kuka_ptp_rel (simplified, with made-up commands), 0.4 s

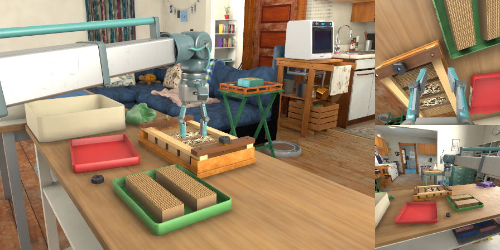R joints -15 95 171 170 0 -95 124, 821 205 920, 0 0 -100, -95 32 0, 44. Torso joints 591. Camera 332 -503 1179, 53 80 -27, 83 -55 0

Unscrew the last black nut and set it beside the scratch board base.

PTP_REL {A1 2.03, A2 0.61, A3 25.2, A4 25.2, A5 -0.46, A6 -0.53, A7 27.18}
